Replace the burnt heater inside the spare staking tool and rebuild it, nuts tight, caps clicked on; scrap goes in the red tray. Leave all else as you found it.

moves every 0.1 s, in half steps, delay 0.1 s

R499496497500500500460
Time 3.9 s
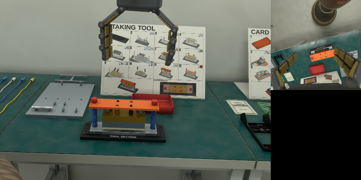C523 R505545403500600499402500521132e456413334

R501492503500506500460
R506484510502518501460
R514492524502538501500
R522512538500560500500
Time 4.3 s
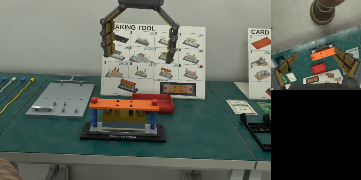C523 R506543405500600500405500531132e456413335

R526534550500576500500
R530544557501584498460
R531548555501586498460
R530550552503586499460
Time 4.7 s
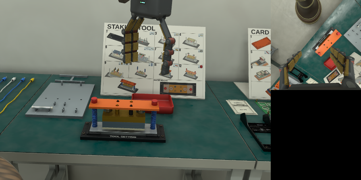C523 R512551416500600499437500578105e462419345

R527554548503580499460
R525554545503570499460
R518546533501552498460
R510534519501532498460
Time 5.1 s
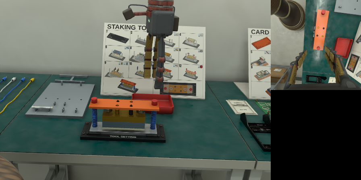C523 R518563427499600499488501599068e470428357

R502518508503514499468
R497504501503504499500
hold
hold
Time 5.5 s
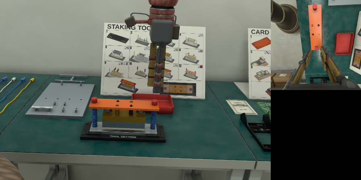C523 R519567428500600500498500600032e473432360

hold
hold
hold
R498494496
R498492496
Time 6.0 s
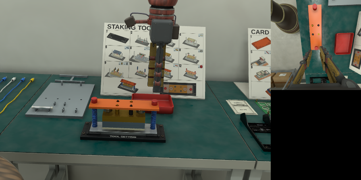C523 R519567429500600500498500600031e472432360

R497494498
hold
hold
R498512499500502500500
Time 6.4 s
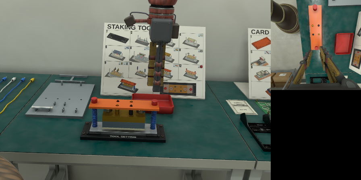C523 R519567428500600500498500600031e472432360

R498528499
R497542501
R499544502
R498540499
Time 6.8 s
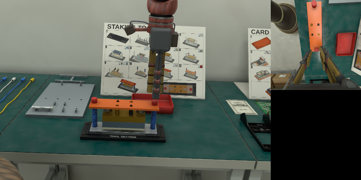C523 R519574429500600500499500600032e474435363

R497526498
R497512498
hold
hold
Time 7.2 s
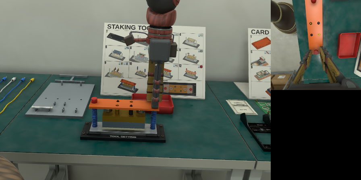C523 R519579429500600500499500600031e475438365

hold
R498496499500500500477
hold
hold
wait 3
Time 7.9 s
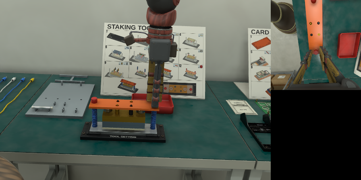C523 R519579429500600500499500600025e475438365

hold
hold
hold
hold
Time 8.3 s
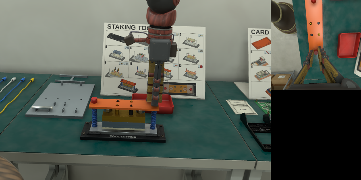C523 R519579429500600500499500600016e475438365

R499494497
R501490498
R504486498
R505482499501500498500
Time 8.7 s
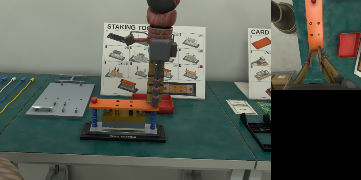C523 R519579429499600500499500600015e476438365

R507478500
R507482500
R507488500
hold
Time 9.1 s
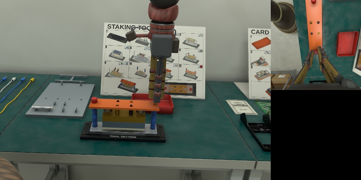C523 R520576429500600500499500600015e475437364

hold
R497496498
hold
hold
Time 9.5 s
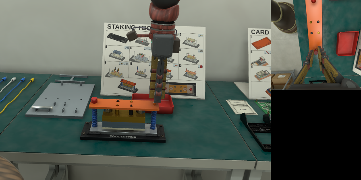C523 R520576429500600500499500600015e475437364

R497482501
R497468510
R492464530
R487476550
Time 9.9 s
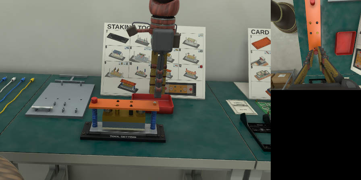C523 R520572431500600500499500600015e475436363

R485500565
R484528567
R486560556
R489580542
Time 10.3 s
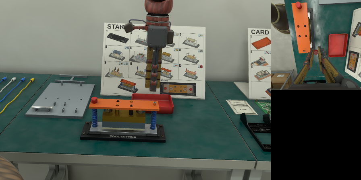C523 R517575444500600499499501600015e474441371

R492594526
R495596513
R497586505
R499570502
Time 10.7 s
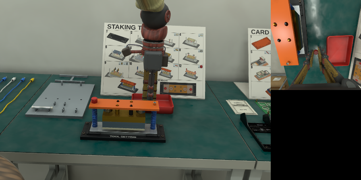C523 R516595450500600499499501600015e477454381

R499546497
R498528496
R499510497
hold
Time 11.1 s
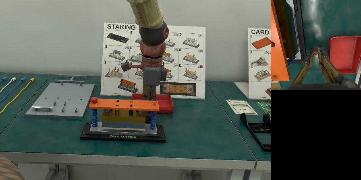C523 R516605450500600500499500600016e479462384

hold
R499500497500500500516
hold
hold
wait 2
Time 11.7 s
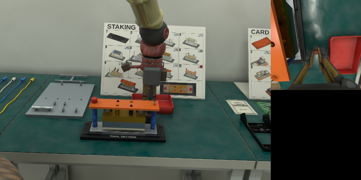C523 R516605450500600500499500600015e479462384

hold
hold
hold
R497484498
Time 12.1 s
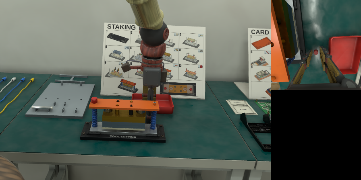C523 R516605450500600500499500600031e479462384

R498458499
R497428498
R493406496
R484394491
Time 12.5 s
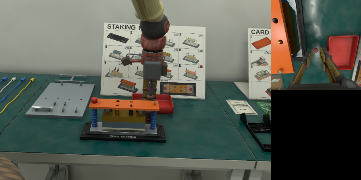C523 R516598450500600500499500600032e478457382

R473390487
R456398477
R439410469
R424428460
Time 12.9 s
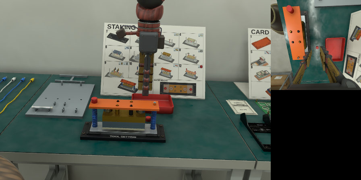C523 R511576447501600501499499600032e471442373

R411446453
R405468449
R401490447
R406510450
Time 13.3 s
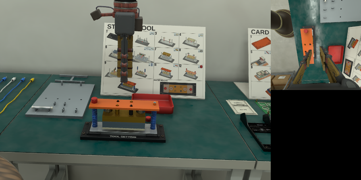C523 R493564438501600501499499600032e459429362

R420524458
R442532469
R467530481
R487520490
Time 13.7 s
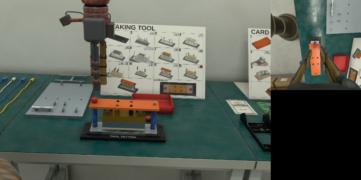C523 R476569429501600500499500600032e452426359

hold
hold
R500496496
hold
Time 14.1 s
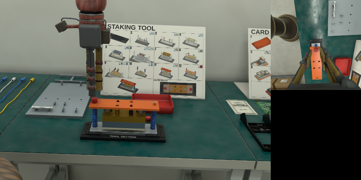C523 R475572429500600500499500600032e452426359

hold
hold
R504498498
hold
hold
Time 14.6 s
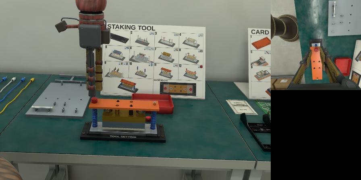C523 R475572428500600500499500600032e452427359

hold
R501512498
R501526498
R501532498
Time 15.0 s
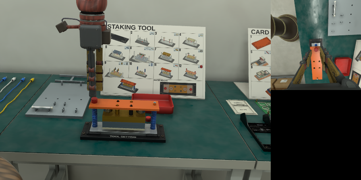C523 R475573428500600500499500600032e452427360

R501526498
R499514497
hold
hold
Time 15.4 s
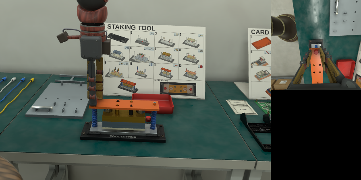C523 R475579428500600500499500600032e453430363

hold
R501496498500500500477
hold
hold
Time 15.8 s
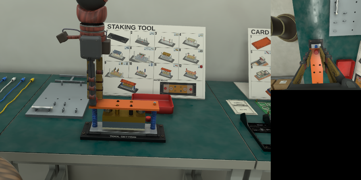C523 R475579428500600500499500600032e453430363

R501498498
hold
hold
hold
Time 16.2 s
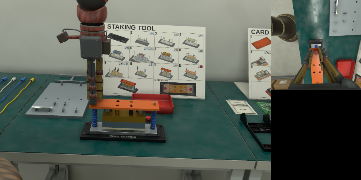C523 R475579428500600500499500600017e453430363

hold
hold
hold
R499496497
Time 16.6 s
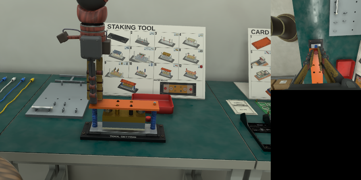C523 R475579429500600500499500600016e453430363

R498492496
R497488498
R494484499
R492480498
R492484498
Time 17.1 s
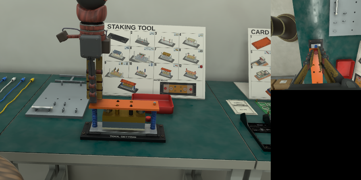C523 R475578429500600500499500600015e453429363

R492486498
hold
hold
hold
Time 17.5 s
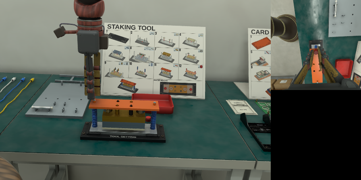C523 R473576428500600500499500600015e452428361

hold
R498482496
R494468494
R481466484
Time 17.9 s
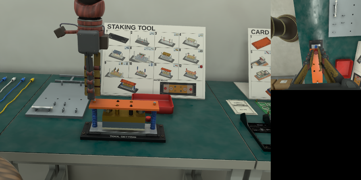C523 R473575428500600500499500600015e451428361

R468482475
R456508465
R449536461
R451564465
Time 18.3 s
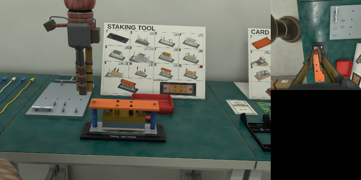C523 R467572424501600500499500600015e448424356

R463582472
R477592480
R487592486
R495580493
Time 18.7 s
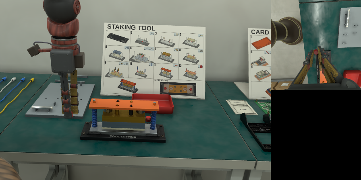C523 R459589418501600500499501600015e446431363

R499562495
R501540498
R502524497
R502510497
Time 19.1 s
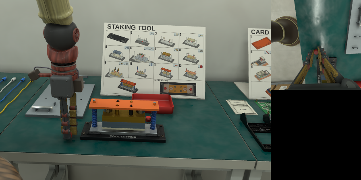C523 R458603417500600500499500600015e448440372

hold
R501500498
hold
R501500498500500500540
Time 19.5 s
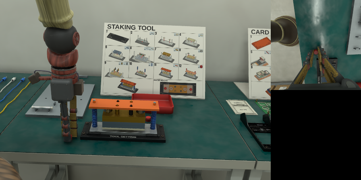C523 R458605417500600500499500600015e448441373

R501500498500500500540
R501500498500500500540
R501500498500500500540
R501500498502500501540
R501498498502500501540
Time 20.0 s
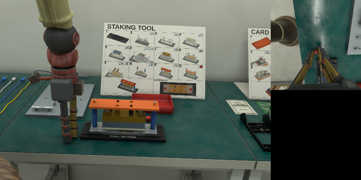C523 R458605417500600500499500600020e448441373

R501496498500500500540
R502496497500500500539
hold
hold
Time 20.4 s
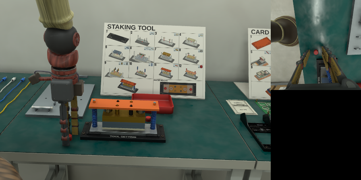C523 R458605417500600500499500600053e448441373

hold
hold
R501494498
R501474498
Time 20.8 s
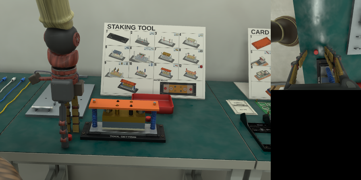C523 R458605417500600500499500600070e448441373

R501450498
R503426499
R507410500
R517400503
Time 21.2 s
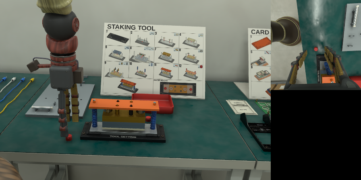C523 R458594418500600501499499600070e447435367

R529400505
R548408514
R562420517
R578438522
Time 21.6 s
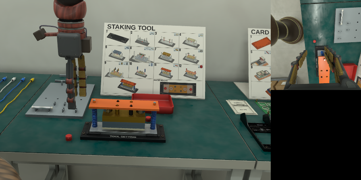C523 R465574419500600501499499600069e447424355

R590456524
R598480527
R596500526
R585516521
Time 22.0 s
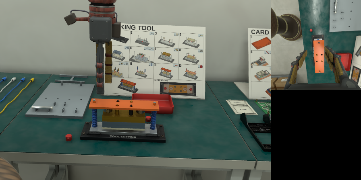C523 R484567425499600500499500600069e454424355

R567526516
R542528508
R520524502
R504512500
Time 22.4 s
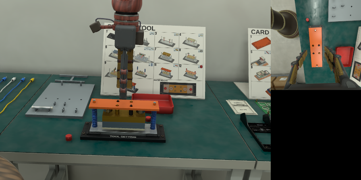C523 R497572429499600500499500600070e462430360

hold
hold
R499498497
R499500497
